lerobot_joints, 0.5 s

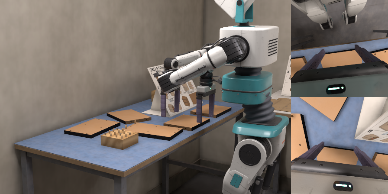R joints 75 17 -91 87 76 -83 -105, 459 -36 51, 1 0 -100, -7 -100 0, 128. L joints 60 8 -90 117 62 -100 102, 254 -23 51, 0 1 -100, 6 100 1, 128. Torso joints 379. Base. Camera -519 1967 605, 48 -85 -21, -87 -49 0
{"right_j1.pos": 75.5, "right_j2.pos": 16.9, "right_j3.pos": -91.5, "right_j4.pos": 87.2, "right_j5.pos": 76.1, "right_j6.pos": -83.4, "right_j7.pos": -105.0, "right_grip.pos": 100, "left_j1.pos": 60.4, "left_j2.pos": 8.5, "left_j3.pos": -89.6, "left_j4.pos": 116.8, "left_j5.pos": 62.1, "left_j6.pos": -99.5, "left_j7.pos": 102.3, "left_grip.pos": 100, "t1.pos": 379.0, "forward.pos": 0.0, "left.pos": 0.0, "turn_left.pos": 0.0}

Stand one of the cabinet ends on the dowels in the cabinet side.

{"right_j1.pos": 72.1, "right_j2.pos": 16.6, "right_j3.pos": -93.1, "right_j4.pos": 85.3, "right_j5.pos": 73.6, "right_j6.pos": -80.4, "right_j7.pos": -105.8, "right_grip.pos": 100, "left_j1.pos": 58.0, "left_j2.pos": 9.2, "left_j3.pos": -92.6, "left_j4.pos": 112.9, "left_j5.pos": 57.7, "left_j6.pos": -95.4, "left_j7.pos": 99.3, "left_grip.pos": 100, "t1.pos": 379.0, "forward.pos": 0.0, "left.pos": 0.0, "turn_left.pos": 0.0}
